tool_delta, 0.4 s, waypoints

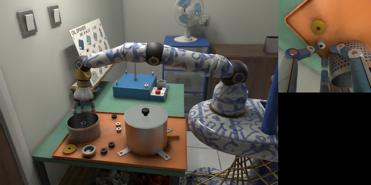R -286 550 882, -11 98 -18, 35 -13 -93, 31, tips 0 -24 146, 20 12 146, -20 12 147. Base. Camera 594, -2 44 90, 100 4 0

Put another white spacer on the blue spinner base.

R501491500505503501501t500500500i500500500m500500500 B500500500
